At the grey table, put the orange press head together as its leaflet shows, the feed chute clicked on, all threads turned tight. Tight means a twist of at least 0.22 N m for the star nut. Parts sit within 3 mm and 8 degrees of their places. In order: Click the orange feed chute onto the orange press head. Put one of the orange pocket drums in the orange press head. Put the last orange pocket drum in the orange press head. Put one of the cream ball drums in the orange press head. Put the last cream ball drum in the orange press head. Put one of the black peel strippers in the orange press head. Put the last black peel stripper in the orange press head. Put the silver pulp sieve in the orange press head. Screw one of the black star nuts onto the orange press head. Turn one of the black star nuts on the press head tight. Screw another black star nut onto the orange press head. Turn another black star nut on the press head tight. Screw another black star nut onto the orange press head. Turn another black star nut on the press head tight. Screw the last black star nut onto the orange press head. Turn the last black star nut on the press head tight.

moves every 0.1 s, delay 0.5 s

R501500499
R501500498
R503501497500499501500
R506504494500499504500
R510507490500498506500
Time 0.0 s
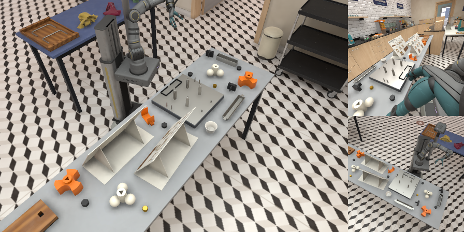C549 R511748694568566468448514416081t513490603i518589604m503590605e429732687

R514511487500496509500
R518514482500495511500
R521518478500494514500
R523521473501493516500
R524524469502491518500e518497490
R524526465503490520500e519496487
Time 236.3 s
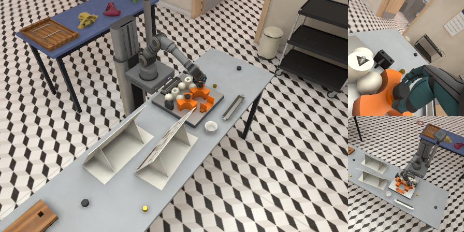C549 R549801584501600500542500591044t513511605i520568605m505568605e483741614

Rt500507499i499499500m500499499
R500500500500515500500t500513497i499498499m500497498
R500500500500537501500i499495499e480471511
R500499500500556501500t500515497i500493499m500493499
R500499500501565500500t501514497
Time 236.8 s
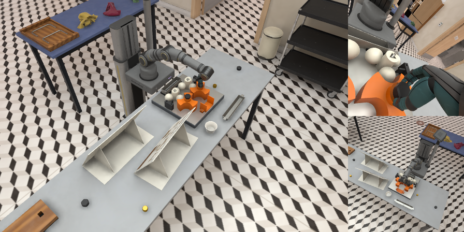C549 R549801584500600500488500599035t513515605i520562605m505562606e494755607

R500499500501567499500
R499499500500567500500
R499499500500567500500
R499499500500566500500
R499499499500564500500
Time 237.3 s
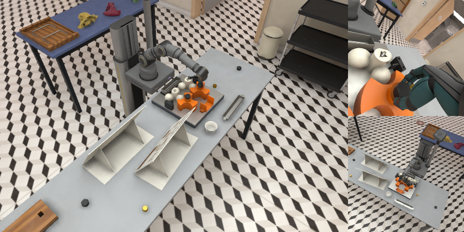C549 R549801584499600500542500591032t513517604i521561605m506561605e485743612

R499500499500561500500
R499500499500557500500
R499500500499551500500
R500499500499546500500t503512497i498493498m499492497
R500499500500543501500
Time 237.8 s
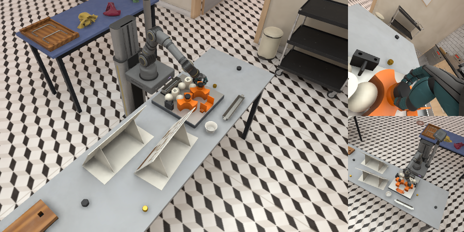C549 R549801584500600501599500512032t512518604i521561605m506562606e470730629

R500499499500544501500
R500499499499546501500
R500499499499551501500
R499499498499558501500
R499499498499563501500
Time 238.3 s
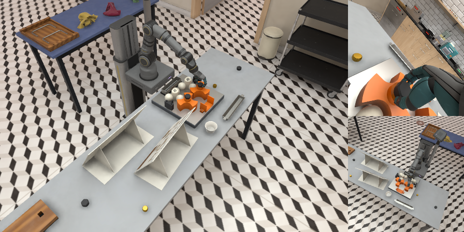C549 R549801584501600501579500438031t513519604i520562605m505563605e464727637

R499499498499566502500
R499499499499567502500
R499499499499567501500t499513498m500493499
R499499499499567501500
R499499500500566501500
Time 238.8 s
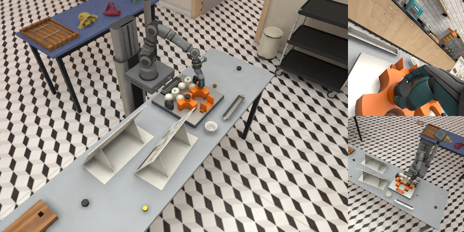C549 R549801584502600502510502401032t515518604i520562605m505562605e474729638

R499499500501554501500
R498499500501532501500
hold
Rt499514497i499494499m500494498
R499499500500500500500
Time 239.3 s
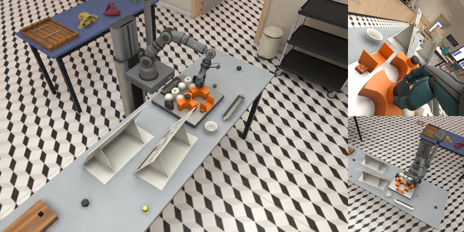C549 R549801584501600500420501439032t515517605i520561605m505561605e497743633

hold
hold
R499499500500500500500
hold
hold
hold
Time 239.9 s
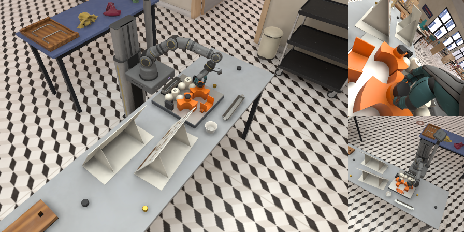C549 R549801584500600500406500465032t514517605i520561605m505561605e502749630

Rt499509499i500496500m500496499
Rt500501500i500499500m500499500
Rt500499500i500501500m500501500
Rt500499500i500502500m500502500
R499499500500500500500t500498500i500502500m500502500
R499499500500497500500t500498500i500503500m500503500
R499499500500480500500t499495500i500505500m500504500
R499500500500459500500i500504500m500504500
R499499500500445499500t499498499i500502500
R499499500500439499500
R500499499499438499500
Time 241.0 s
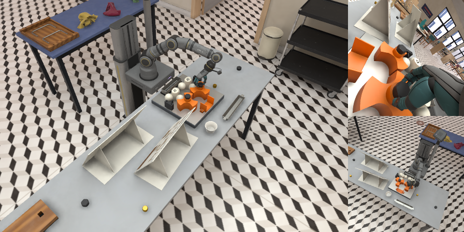C549 R549801584500600500407500464038t514514605i520564605m505564605e502749630

R500499500499438500500t499500500
R500499500499439500500
R499499500500439500500
R499499500500440499500
R499500499501442499500
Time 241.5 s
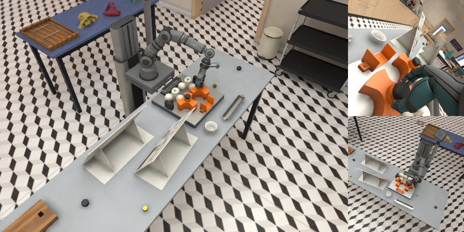C549 R549801584501600500465501406044t514511604i520567605m505568605e487735637

R499499499500447499500
R500499498500453499500
R500499498500457499500
R500499497500457500500
R500499498500456500500
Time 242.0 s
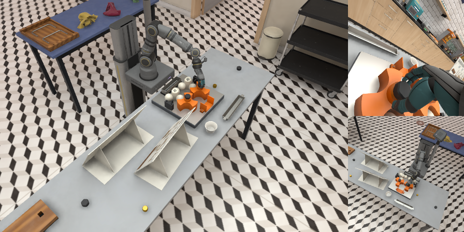C549 R549802585499600501553501416044t513511604i520567605m505568605e468728638

R501499498500454499500
R501499499501449499500
R501499499501443499500
R501499499501439499500
R501500499501444499500t500504500i500496500m500496500
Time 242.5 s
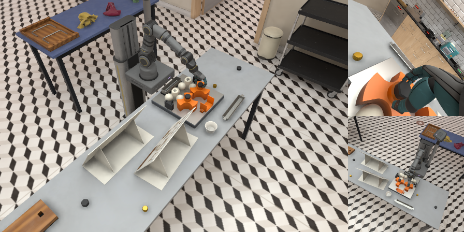C549 R548801584499600500594501467045t513511604i520567605m505568605e465727636

R500500499501462499500t500510500i500491500m500490500
Rt500502500i500499500m500498500
R499500500500494500500t500507499i499498500m500498499
R499500500500505500500t501513498i499496499m500496498
R500500500500527501500t501518496i499492498m500492497
